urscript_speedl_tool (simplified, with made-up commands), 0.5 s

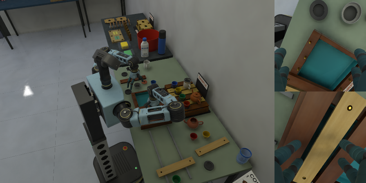R 70 1134 960, 0 100 0, -68 0 73, 64, tips 19 -40 131, 19 40 131, -19 41 131, -19 -40 131. L -62 1066 1195, 0 100 1, 73 -1 69, 112, tips 18 66 131, 19 -66 131, -19 -66 131, -19 66 131. Base. Camera 2072, -3 70 72, 100 4 0

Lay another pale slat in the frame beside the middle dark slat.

right: speedl(in_tool([-0.002, 0.003, 0.000, 0.00, 0.00, 0.00]), a=5)
right: rq_move(110)
right: set_thumb([0.000, 0.000, 0.000])
right: set_index([0.000, 0.000, 0.000])
right: set_middle([0.000, 0.000, 0.000])
right: set_ring([0.000, 0.000, 0.000])
left: speedl(in_tool([0.004, 0.002, 0.001, 0.00, 0.00, 0.00]), a=5)
left: rq_move(0)
left: set_thumb([0.000, 0.000, 0.000])
left: set_index([0.000, 0.000, 0.000])
left: set_middle([0.000, 0.000, 0.000])
left: set_ring([0.000, 0.000, 0.000])
set_base([-0.004, -0.022, 0.063])
